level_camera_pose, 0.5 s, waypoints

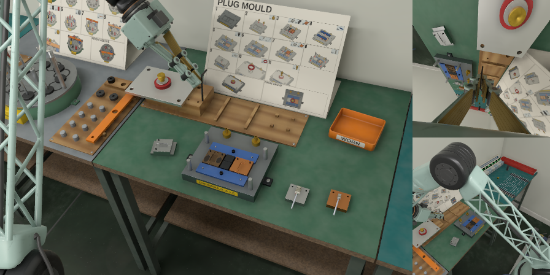R -104 747 972, 59 73 -36, 44 9 89, 4. Base. Camera 1672, -7 72 70, 100 9 0
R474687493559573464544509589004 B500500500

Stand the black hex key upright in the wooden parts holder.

R468691497564571470543500590000
